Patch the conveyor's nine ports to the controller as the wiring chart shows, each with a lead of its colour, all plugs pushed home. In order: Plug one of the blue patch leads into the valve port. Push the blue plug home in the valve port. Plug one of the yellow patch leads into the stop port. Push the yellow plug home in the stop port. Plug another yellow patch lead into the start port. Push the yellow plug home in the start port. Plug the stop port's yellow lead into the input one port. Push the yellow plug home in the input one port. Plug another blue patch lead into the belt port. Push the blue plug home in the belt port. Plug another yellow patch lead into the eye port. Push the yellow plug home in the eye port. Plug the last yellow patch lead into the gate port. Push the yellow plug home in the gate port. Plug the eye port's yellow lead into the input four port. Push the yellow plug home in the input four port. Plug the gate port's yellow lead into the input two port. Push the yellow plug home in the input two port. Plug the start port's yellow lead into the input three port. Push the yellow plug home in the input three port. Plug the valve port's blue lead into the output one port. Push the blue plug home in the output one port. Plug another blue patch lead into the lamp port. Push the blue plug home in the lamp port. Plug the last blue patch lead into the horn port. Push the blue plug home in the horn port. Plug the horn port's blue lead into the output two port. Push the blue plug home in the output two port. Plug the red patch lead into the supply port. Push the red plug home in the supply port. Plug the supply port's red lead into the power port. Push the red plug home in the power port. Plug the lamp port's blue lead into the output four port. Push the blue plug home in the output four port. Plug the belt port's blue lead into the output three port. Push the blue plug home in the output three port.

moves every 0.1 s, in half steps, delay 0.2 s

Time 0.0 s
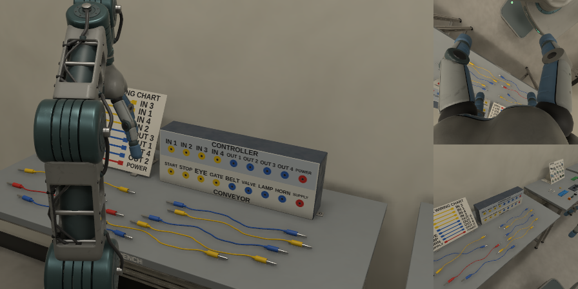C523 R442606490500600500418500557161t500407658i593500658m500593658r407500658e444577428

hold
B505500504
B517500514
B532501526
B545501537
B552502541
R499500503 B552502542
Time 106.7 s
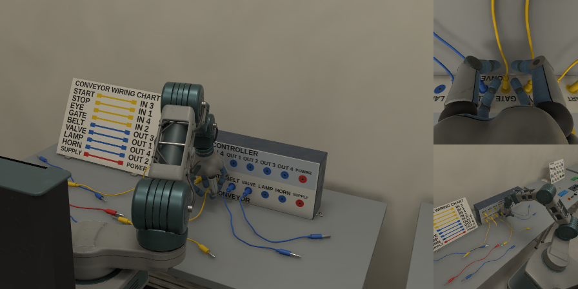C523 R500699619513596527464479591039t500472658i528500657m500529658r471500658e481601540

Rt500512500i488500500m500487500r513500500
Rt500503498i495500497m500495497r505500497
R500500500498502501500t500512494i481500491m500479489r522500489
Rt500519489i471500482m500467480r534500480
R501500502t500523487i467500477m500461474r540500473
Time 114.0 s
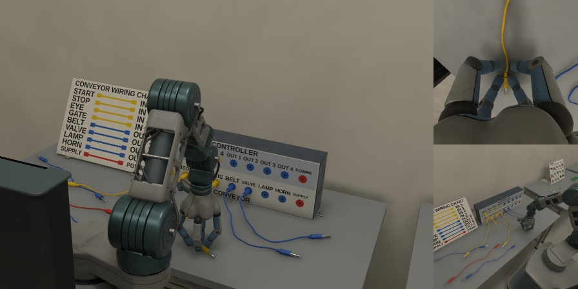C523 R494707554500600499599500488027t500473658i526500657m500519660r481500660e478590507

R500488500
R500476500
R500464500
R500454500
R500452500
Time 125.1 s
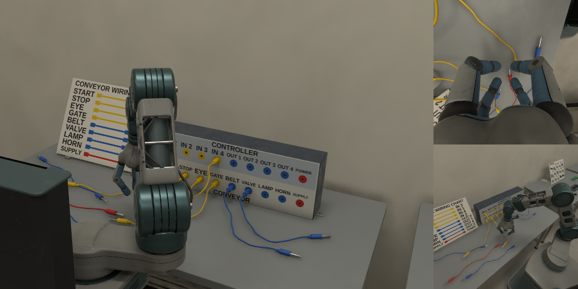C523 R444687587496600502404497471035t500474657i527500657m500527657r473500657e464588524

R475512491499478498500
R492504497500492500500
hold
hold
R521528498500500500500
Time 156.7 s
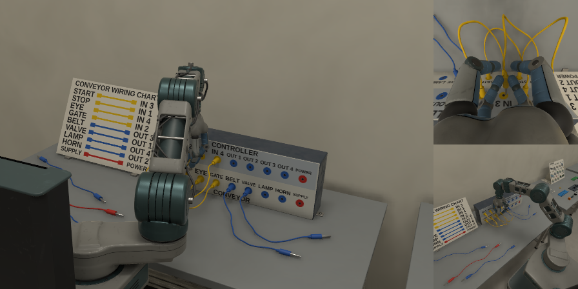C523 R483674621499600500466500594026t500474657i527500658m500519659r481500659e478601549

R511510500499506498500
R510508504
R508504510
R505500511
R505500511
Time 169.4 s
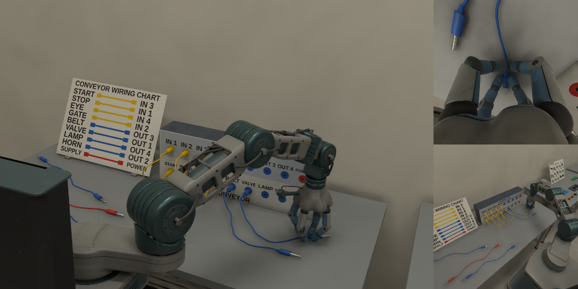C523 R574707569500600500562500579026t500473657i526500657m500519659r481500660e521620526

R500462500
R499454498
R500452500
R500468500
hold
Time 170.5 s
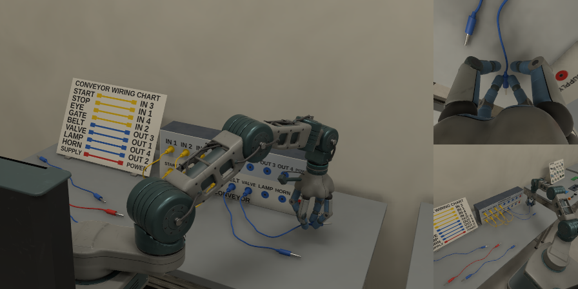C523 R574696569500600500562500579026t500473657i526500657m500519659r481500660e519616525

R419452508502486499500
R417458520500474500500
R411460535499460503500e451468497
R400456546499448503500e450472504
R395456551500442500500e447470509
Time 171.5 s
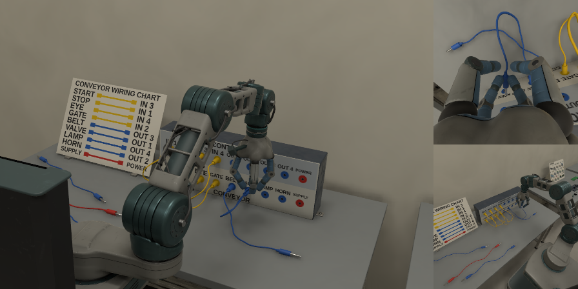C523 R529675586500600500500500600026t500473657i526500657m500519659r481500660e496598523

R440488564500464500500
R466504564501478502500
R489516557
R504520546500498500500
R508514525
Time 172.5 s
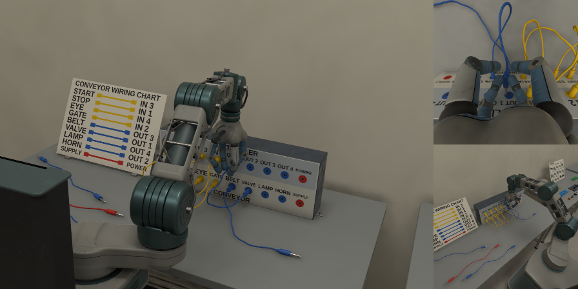C523 R513674607500600500466500594026t500473657i526500657m500519659r481500660e490601540

R487510510500502500500
R490510513
R498504512
R504500509
R505498511
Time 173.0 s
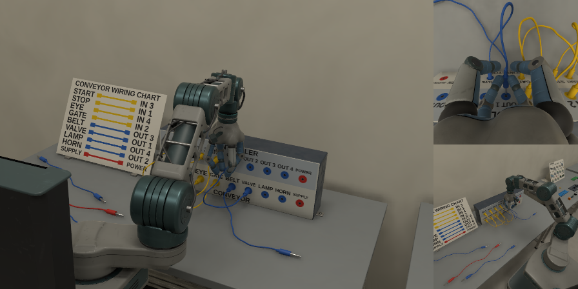C523 R512676609500600500467500594026t500473657i526500657m500519659r481500660e489601541

R505500511e503512507
R506502508
R505500507
R505500511
R505500513
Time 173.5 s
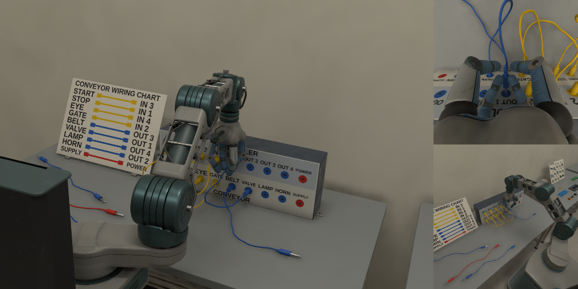C523 R513676612500600500467500594026t500473657i526500657m500519659r481500660e490603543

R506500515
R505500513502500499500
hold
R502500506m500497498r504500497
Rm500496497r505500497
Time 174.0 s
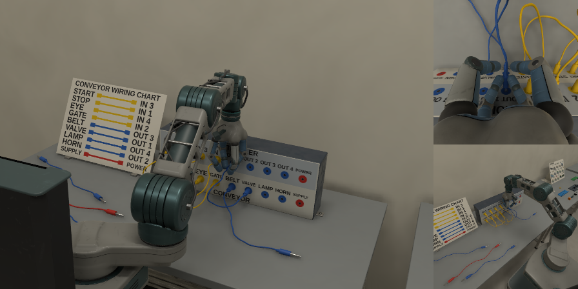C523 R514676614500600500467500594026t500473657i526500657m500518659r481500660e491605546

Rr507500496
Rm500493496r510500495
Rm500491496r511500495
Rm500496498r505500498
R500500500m500501500r499500500
R498504494511500495500t500497500i503500500m500503500r497500500
R496512491525500487500t500496500i504500500m500504500r496500500
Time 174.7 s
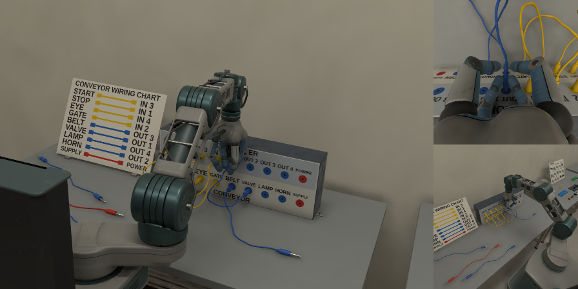C523 R514676614500600500467500594027t500473657i526500657m500519658r481500659e491605546

R495512489534498483500t500499500i501500500
R498510494536498483500t500501500r498500500
R499504498528498488500t500502500
hold
hold
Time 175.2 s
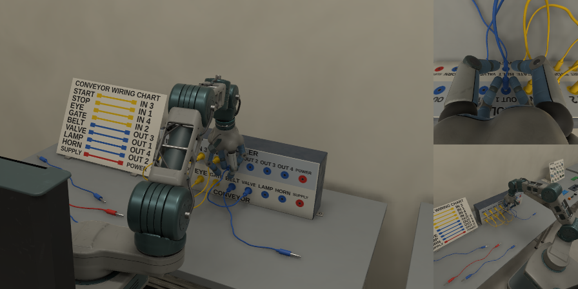C523 R514678613510597521465484592033t500471657i528500657m500523658r476500659e486599532

R499500503500500500500
Rm500506499r494500499
Rt500508500i492500500m500493499r509500498
R499500498t500512500i489500500m500493499r508500499
R499500498500502500500t500511500i488500500m500494499r507500499
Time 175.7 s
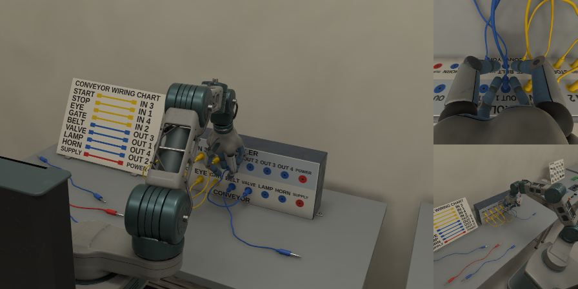C523 R513678613512596527464479591034t500472657i528500657m500525658r474500659e485598529

Rt500505500i495500500m500499499r500500499
R500502500i499500499m500495498r505500498
Rt500506497i491500495m500486495r515500494
R502500504t500512493i482500490m500478489r524500489
R502500506t500516490i475500484m500470483r531500482
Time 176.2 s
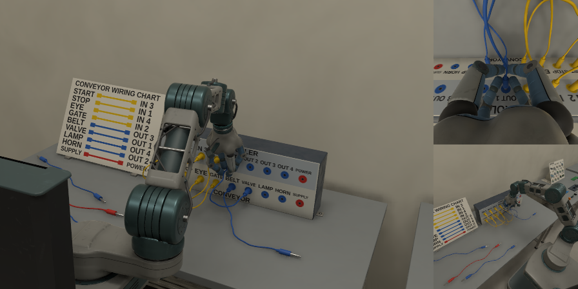C523 R513678613513596526465479591019t500484658i517500658m500522658r478500658e485598529

R504498509t500511493i480500488m500473485r529500484
R505498513t500512493i479500487m500472484r530500483
R506500515i478500486m500470482r531500481
R507500517t500512492
R508500518
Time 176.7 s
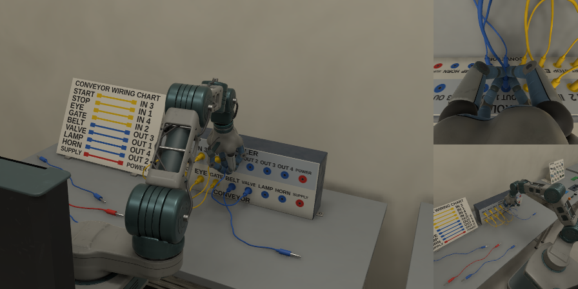C523 R514678614512596526465480592010t500490654i512500654m500519657r481500658e485599530

hold
Rt500513492i477500485m500469480r532500480
Rt500514492i476500484m500468480r534500479
Rm500467479r534500478
hold
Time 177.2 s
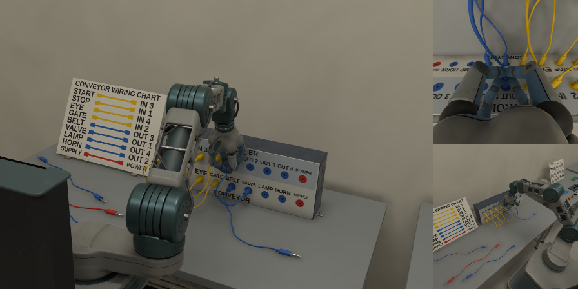C523 R515678615512596526465480592010t500490654i511500654m500519657r481500658e486599531

R504500509i477500484m500468480r533500479
R505500511
R506500515t500513492i478500485m500469481r532500480
R507500517
R507500517
hold
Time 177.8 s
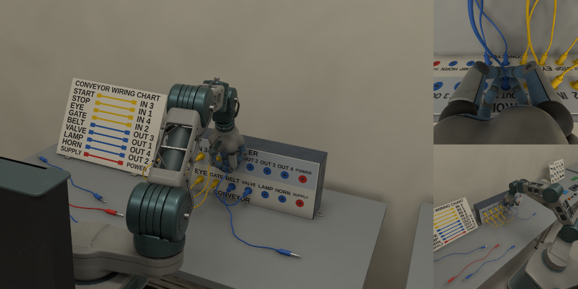C523 R515678616512596526465480592010t500490654i511500654m500519657r481500658e486600532

hold
R503500507t500512493i479500486m500471482r530500481
R498498496t500504497i489500493m500481489r520500489e497500488
R488490477t500491501i505500500m500497497r503500496e489490470
R479478455t500484503i515500503m500507500r494500499e483480455
R466458430t500484504i516500504m500508500r494500499
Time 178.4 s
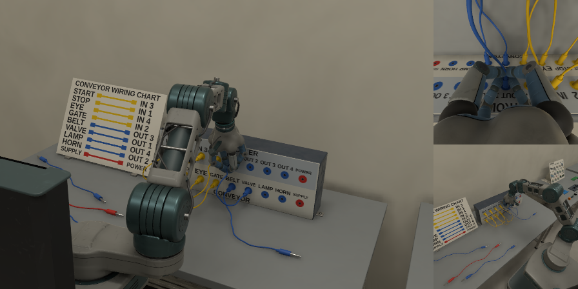C523 R515678616513596526465479591011t500490654i511500654m500519657r480500658e486600532

R461444423500502500500t500490503i512500503
R456460442496514502500t500497501i505500501m500503501r497500501
R447478468494528502500t500501500i501500500
R426500494493544505500
R404518514492554506500i499500500
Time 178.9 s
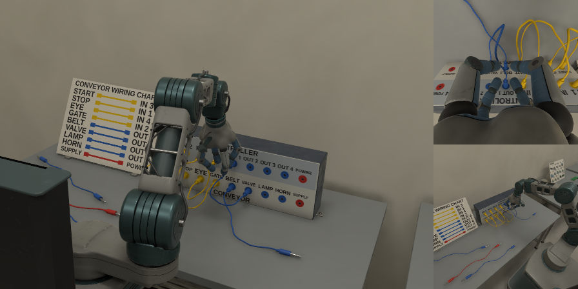C523 R507668601514596526469479593035t500472658i527500658m500527657r474500657e479591516

R389528525492562506500
R382532528492566508500e452530566
R379532527493568509500e451538570
R381532526495568509500e452538566
R382532528498568510500e453542563
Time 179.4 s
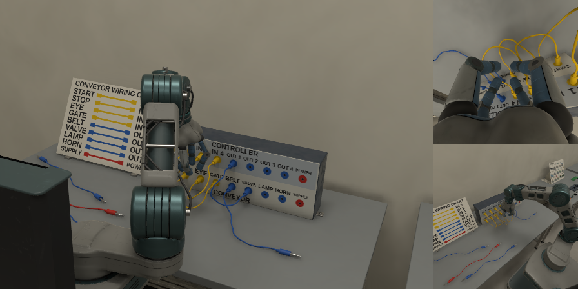C523 R482672604518598512518484597034t500474658i526500658m500526658r473500658e468593526

R381532526498568512500e456550555
R381532526500568511500e456556549
R383532526500568511500e456568545
R383532526503566512500
R385530525505566511500
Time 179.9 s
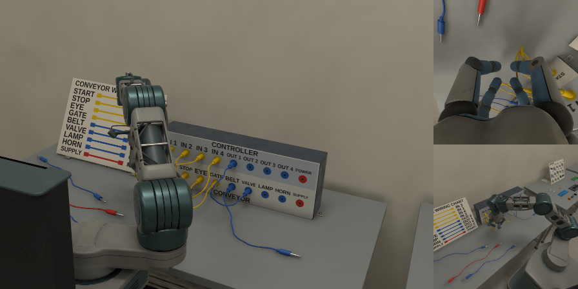C523 R450681611513599499573491567034t500474658i526500658m500527658r473500658e456605543

R389528525506564510500
R397528524506560508500
R413524519506550508500
R431518516505540507500
R460510508504524505500
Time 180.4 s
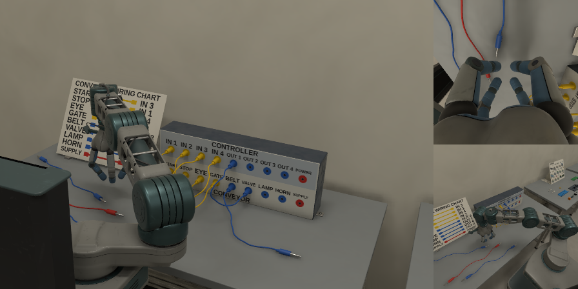C523 R419689617504600498599497514034t500474658i526500658m500527658r473500658e444626552

hold
hold
hold
R487528514
R476556525499498498500
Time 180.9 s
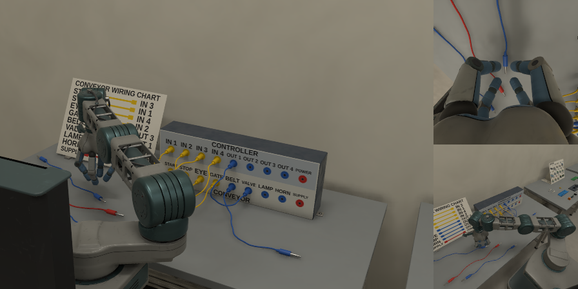C523 R410691619500600500600500495034t500474658i526500658m500527658r473500658e439635555

R477566527
R484556518500498500500
R492542508
R497534503
R498518501
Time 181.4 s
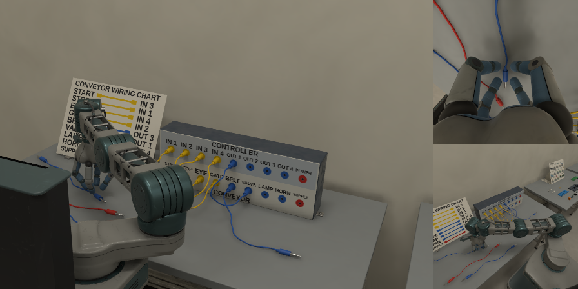C523 R405703624501600499600499496034t500474658i526500658m500527658r473500658e436646561

hold
hold
hold
Rm500493501r507500501
hold
Rm500492500r507500500
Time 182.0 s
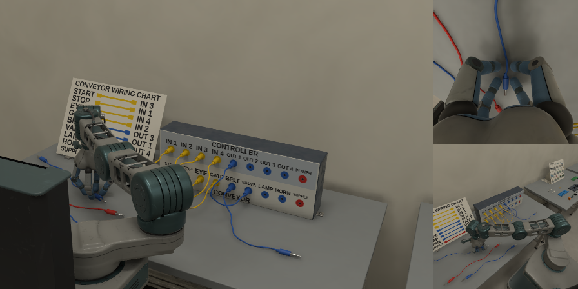C523 R405707624501600500600499497034t500474658i526500658m500527658r473500658e436650561

Rm500492499r508500499
Rm500489497r510500498
Rm500487495r511500497
Rm500485493r513500495
Rm500485493r515500493
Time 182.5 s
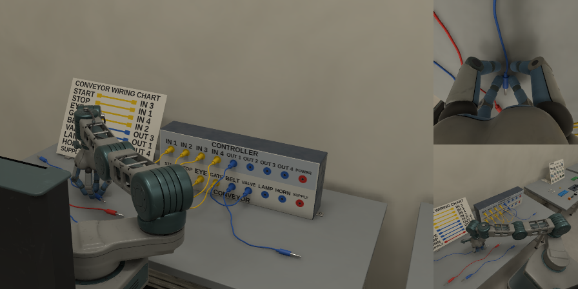C523 R405707624501600500600499497027t500474658i526500658m500520660r480500660e436650561

Rm500485493r515500493
hold
hold
R500496500
R500488500
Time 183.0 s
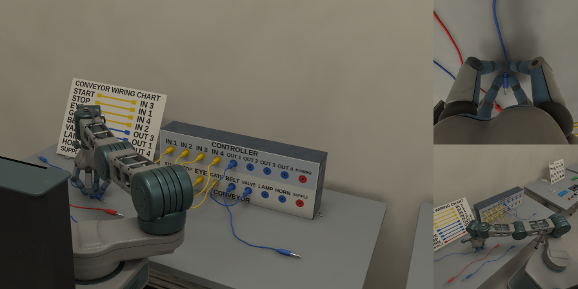C523 R405707624501600500600499497026t500474658i526500658m500519659r481500660e436650561

R501476502
R500464500
R500454500
R500452500
R500468500
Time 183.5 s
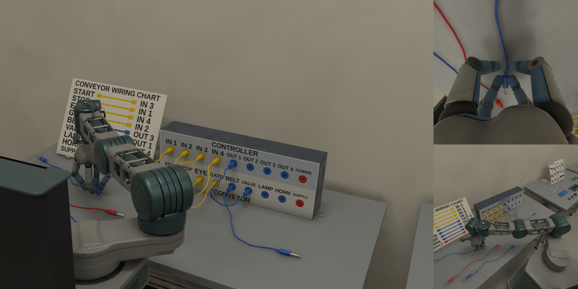C523 R405702624500600500600500497026t500474658i526500658m500519659r481500660e436646561

R500488500
hold
hold
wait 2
Re514498498
hold
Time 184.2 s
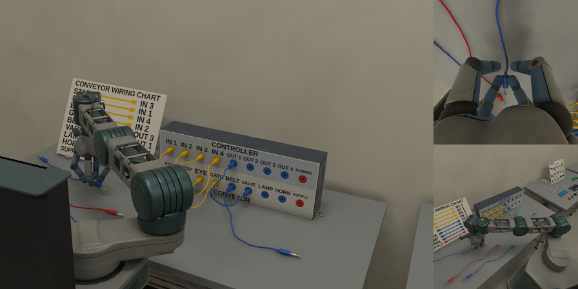C523 R405696624501600500600499497026t500474658i526500658m500519659r481500660e435639561

Re517498499
hold
hold
hold
hold
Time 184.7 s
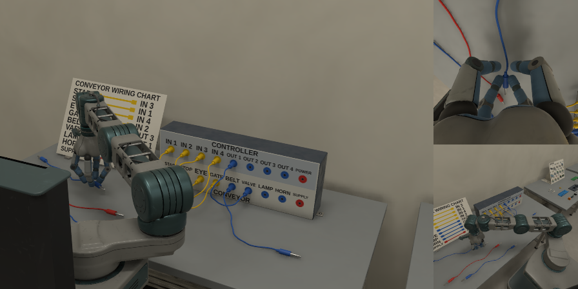C523 R405696624501600500600499497026t500474658i526500658m500519659r481500660e438637561

Re512426503
hold
Re507402506
Re502400510
Re498420512
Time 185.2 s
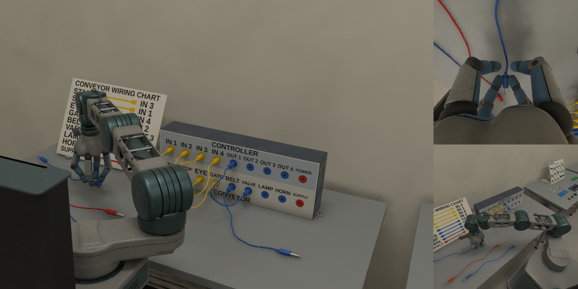C523 R405696624501600500600499497026t500474658i526500658m500519659r481500660e440629562

hold
hold
hold
hold
hold
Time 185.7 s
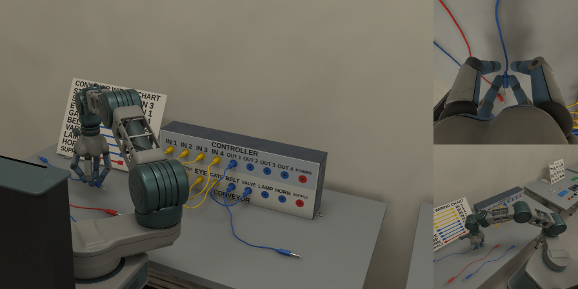C523 R405696624500600500600499497026t500474658i526500658m500519659r481500660e439614563

R529498475500496500500
R560496451500492500500
R582494433501490502500
R589496428500488500500e550396453
R592496424500488500500
